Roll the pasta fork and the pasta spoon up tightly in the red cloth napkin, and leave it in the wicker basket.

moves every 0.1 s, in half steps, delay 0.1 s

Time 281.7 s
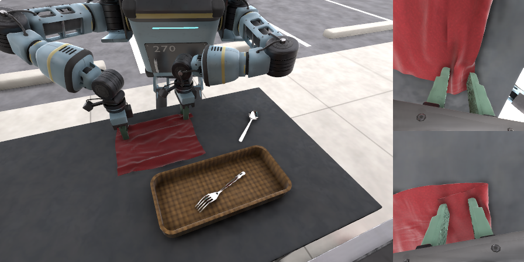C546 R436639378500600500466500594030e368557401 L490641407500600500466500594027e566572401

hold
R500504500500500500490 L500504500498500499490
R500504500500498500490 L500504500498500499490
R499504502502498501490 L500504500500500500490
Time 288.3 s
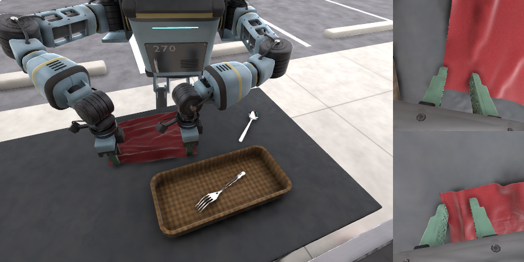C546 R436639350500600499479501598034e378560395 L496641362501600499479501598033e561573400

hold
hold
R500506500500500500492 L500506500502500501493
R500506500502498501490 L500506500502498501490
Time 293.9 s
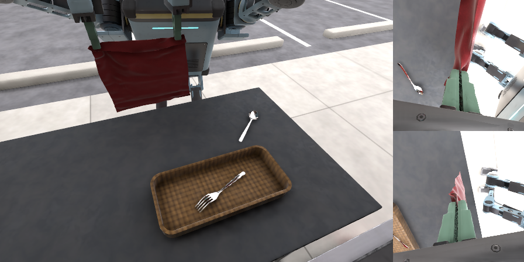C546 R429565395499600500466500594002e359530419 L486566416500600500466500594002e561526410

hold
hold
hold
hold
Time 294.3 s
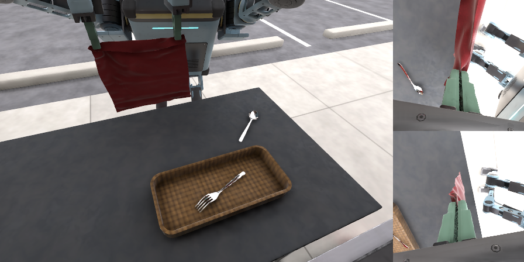C546 R429565395499600500466500594002e359530419 L486566416500600500466500594002e561526410

hold
hold
hold
hold
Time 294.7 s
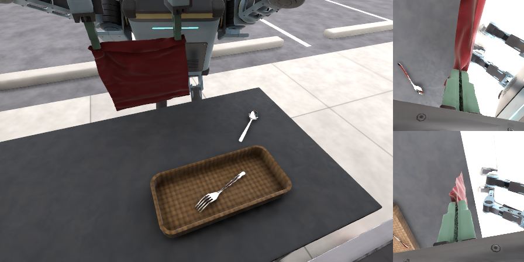C546 R429565395499600500466500594002e359530419 L486566416500600500466500594002e561526410

hold
hold
hold
hold
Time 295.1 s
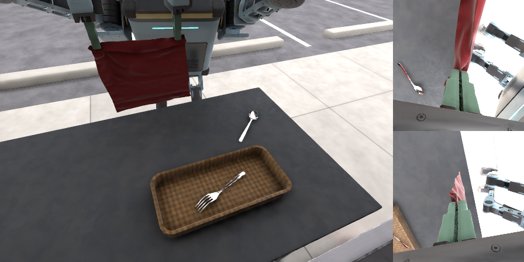C546 R429565395499600500466500594002e359530419 L486566416500600500466500594002e561526410

hold
hold
hold
hold
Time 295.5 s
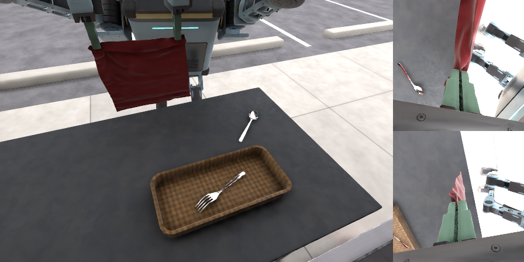C546 R429565395499600500466500594002e359530419 L486566416500600500466500594002e561526410

hold
hold
hold
R496512513e489514501 L496512513
R492524525e483526501 L490526524
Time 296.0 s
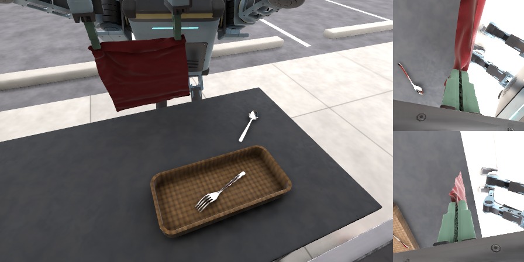C546 R429565395499600500466500594002e358531419 L486566416500600500466500594002e561526410

R494536517e484530497 L492536516
R501542498e492524493 L501542498
R509544478e502516486 L510544476
R514544465 L514544463
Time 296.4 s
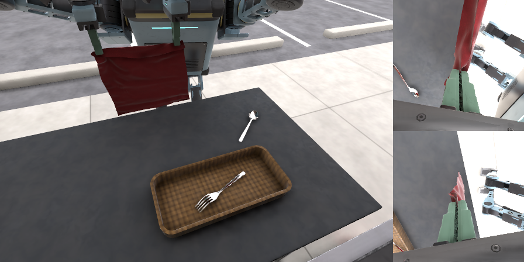C546 R428571398499600500466500594002e357535419 L485573419500600500467500594002e561529409

R518546453 L518544453
R520548446 L518546445
R521548442 L520546439
R521548437 L523548436
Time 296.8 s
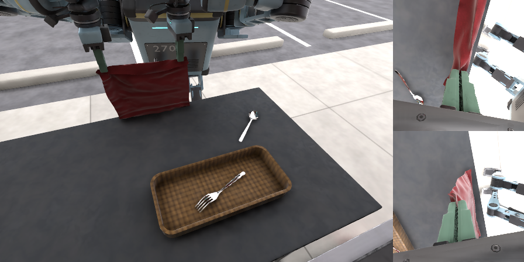C546 R431581389499600501466499594002e360539413 L488583409500600500467500594002e565536406

R523550436 L523550436
R523550438 L523550436
R522552440e528516471 L523552438e513528498
R521554442e530516472 L522554440
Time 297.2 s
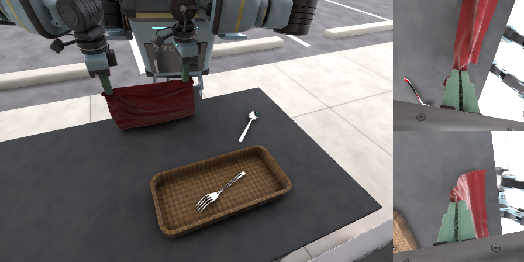C546 R436592375499600501466499594002e366543405 L493594396500600500467500594002e569545405

R521558444498498499500e530522472 L521556444
R521560444 L518560445
R519562447 L518562445
R517564449 L519562447
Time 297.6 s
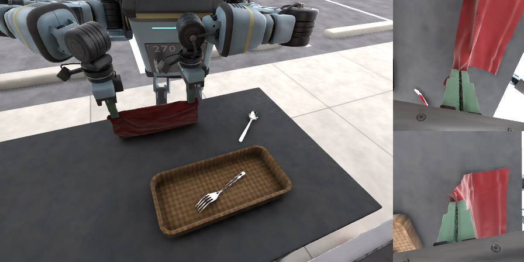C546 R441604363499600500466499594002e374548399 L498606383500600500467500594002e572552404

R516564451 L519562449
R518562453 L518562451
R517560455 L515560454
R516558457 L514558456
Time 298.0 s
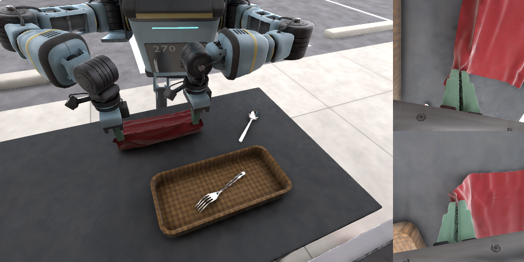C546 R444618352499600501466499594002e381555394 L502620372500600500467500594002e572561403

R515556461 L513556460e492522497
R513552462 L514552463
R511550468 L511550468
R511550474 L509550473
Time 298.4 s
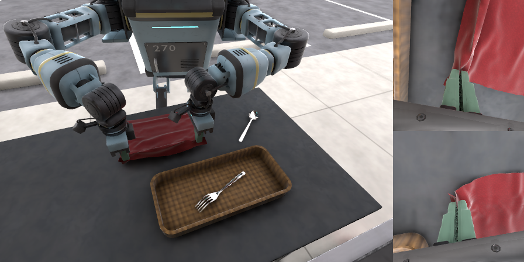C546 R448631342500600500466499594002e390563389 L505633363500600500467500594002e570568403

R508540484 L506540483
R503530491498500499511 L503530491498498499511
R503518492 L503516492
R504506489500500500520 L504506489500500500522
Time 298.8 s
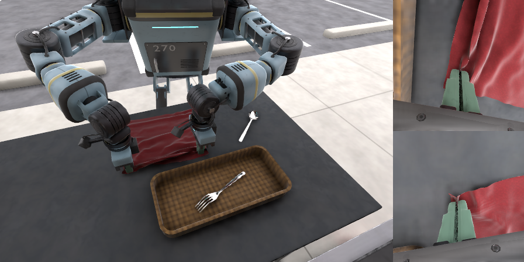C546 R449639339500600500466500594005e393567388 L506641359500600500466500594003e569572402

R504504487 L504502487
R504502487500500500510 L504502487500500500510
R504502489 L504502487
R503498491 L503498491
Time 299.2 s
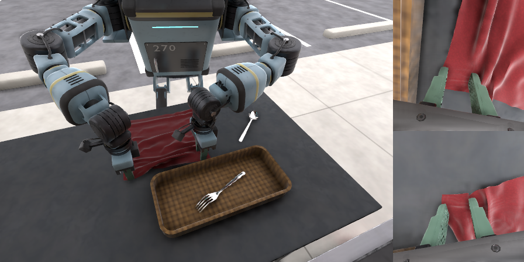C546 R450639336500600500466500594034e396567388 L507641357500600500466500594035e568572402

R501480496 L503478499
R499456504 L499454504
R497438508 L497440509500500500500e508464501
R497434509e486460504 L496436511e504462499
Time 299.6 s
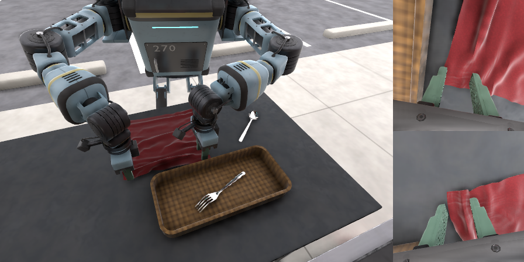C546 R450633336500600500466500594035e395564388 L507635356500600500466500594035e569568402

R496436511 L497436509e506464502
R495436509 L497436509
R497442508 L497442509
R497454508 L497452509
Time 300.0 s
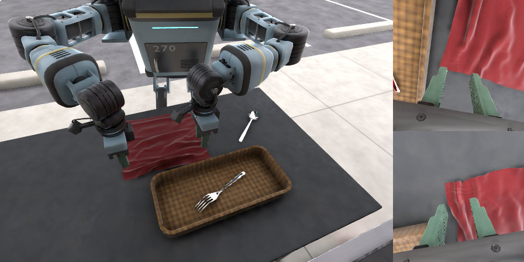C546 R450621338500600500466500594035e393557389 L507623358500600499466500594035e570562403

R499472504 L499472504
R499490502
L500500500
hold
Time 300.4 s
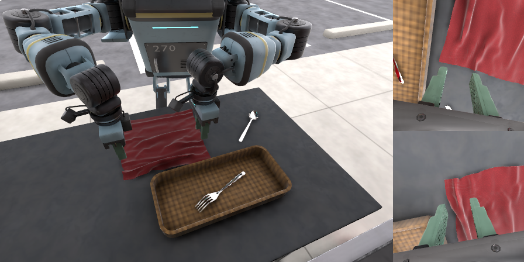C546 R449614339500600500466500594035e392554390 L506616359500600500466500594035e570559403

L501500496
R496506499500502500500 L514502477500494500500
R493512496500504500500 L529506457500488500497
R491516495500504500500 L540508444500484500500
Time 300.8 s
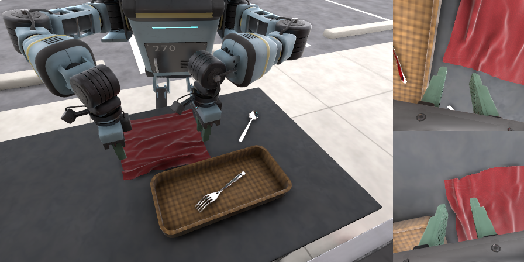C546 R449615339500600500466500594035e392554390 L508616356500600500463500593034e570560403

R491516497500504500500 L543508439500482500500e492502497
R491518497500504500500 L544508437500482500500e485498495
R491518497500504500500 L542506436500482500500e479506493
R491516495 L542506436498482499500e475510492
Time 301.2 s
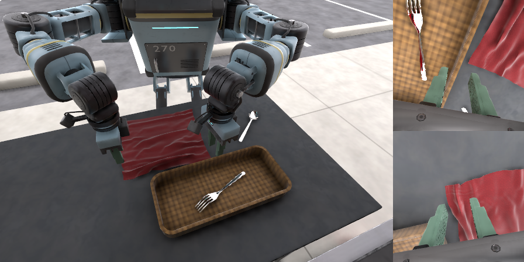C546 R447619338500600500469500595035e391556390 L518618343500600500452500587032e568560402

R491514497500502500500 L543510439498482499497e470510490
R493510496500504500500 L537506445498484499500e465506491
R494510498 L530506455500488500500e463508492
R496508499 L517504474e475504494
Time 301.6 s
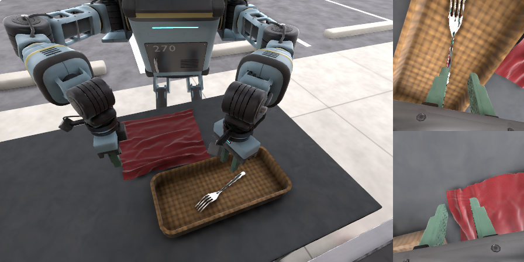C546 R445621337500600500472500596035e390557390 L526620331500600500441500581029e561562400

L505500491498498499500
hold
hold
L489532488500498500500
